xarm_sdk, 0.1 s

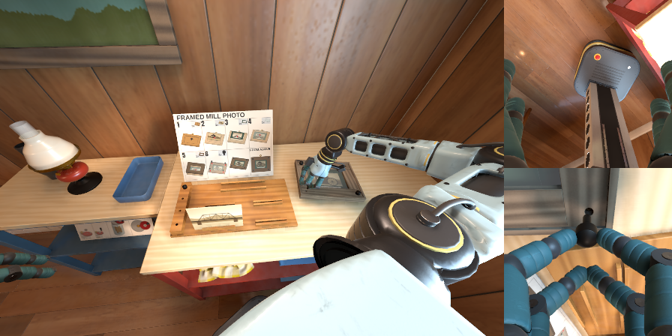R 330 -476 88, 16 19 -97, -75 66 0, 14, tips 18 -16 130, 19 14 130, -19 5 131, -19 -7 130. L 392 278 268, 0 0 -100, 32 -95 0, 112, tips 19 66 131, 19 -66 131, -19 -66 131, -19 66 131. Base. Head -36 46. Camera 117 -48 618, 56 -41 -72, -59 -81 0
right.set_servo_cartesian([330.0, -475.6, 88.0, 179.9, 14.3, -131.1])
right.set_gripper_position(110)
right.move_thumb(18.2, -16.3, 130.2)
right.move_index(18.6, 14.3, 130.3)
right.move_middle(-18.6, 4.8, 131.0)
right.move_ring(-18.6, -7.0, 130.5)
left.set_servo_cartesian([392.2, 278.0, 267.5, -180.0, 0.0, 18.5])
left.set_gripper_position(850)
left.move_thumb(18.6, 66.1, 131.0)
left.move_index(18.6, -66.1, 131.0)
left.move_middle(-18.6, -66.1, 131.0)
left.move_ring(-18.6, 66.1, 131.0)
base.move(0.0, 0.0, 0.0)
head.move(-36.3, 46.4)

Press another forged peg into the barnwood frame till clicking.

right.set_servo_cartesian([330.2, -474.8, 86.2, 180.1, 14.3, -131.1])
right.set_gripper_position(0)
right.move_thumb(18.2, -12.4, 128.9)
right.move_index(18.6, 7.7, 127.2)
right.move_middle(-18.6, -3.7, 126.8)
right.move_ring(-18.6, 0.7, 127.1)
left.set_servo_cartesian([392.5, 277.9, 267.4, -180.0, 0.1, 18.5])
